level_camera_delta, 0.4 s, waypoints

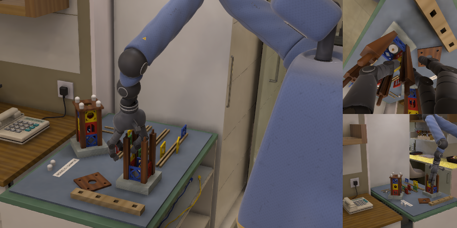R -116 780 1488, 0 97 23, -93 9 -36, 22, tips 0 -12 176, 15 57 178, -15 8 177. Base. Camera 930, 1 39 92, 100 -4 0

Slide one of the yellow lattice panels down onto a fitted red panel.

R500500500500500500510t500494502i500500500m500510499 B500500500
